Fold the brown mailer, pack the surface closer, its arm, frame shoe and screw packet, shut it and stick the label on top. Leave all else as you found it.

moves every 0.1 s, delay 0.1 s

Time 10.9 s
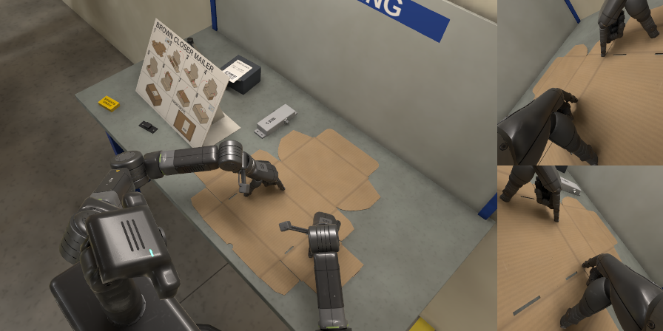C553 R551776386500600500531500595072t518488623i516607623m506544574r490540566l479539560e547754288 L514776427501600500402501479075t513515622i514394623m507456574r490460566l479461560e414743424

R525504472t497501500 L524503471t503495502
R525504471t496501500 L524503471t504494502
R525504472t496501500i500498501 L523503472t504494503e524503494
R524504473t496501500i500498501 L522503474i502501501
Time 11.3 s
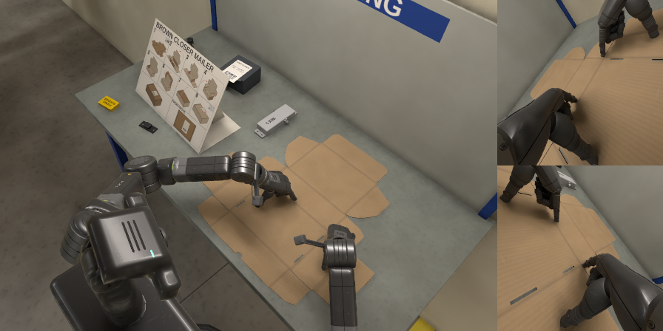C553 R561776375500600500531500595072t517488623i515607623m506544574r490540566l479539560e550753278 L524776416500600500402500479074t514514622i514393623m507456574r490460566l479461560e424745421

R519504477t496501500 L518503478t504494502
R514504483t496500500i500497501 L513504484t504494502
R508504490t496501500 L507504491t503494502
R504502495 L503501496i502500500
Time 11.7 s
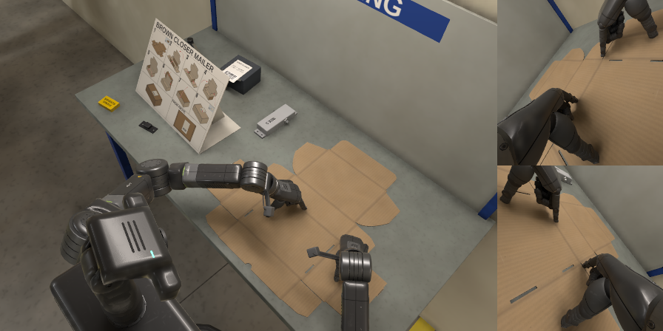C553 R566776369500600500531500595072t516488623i515606624m506544574r490540566l479539560e551752272 L530776409500600500402500480072t516513623i515395624m507456574r490460566l479461560e430745419

R501490497 L500490498t502494502
R501478497t496500500 L500478498
R500478498t499499500 L500479499t499499500
Rt502499500i500501500 L499489499t498503499i499496499
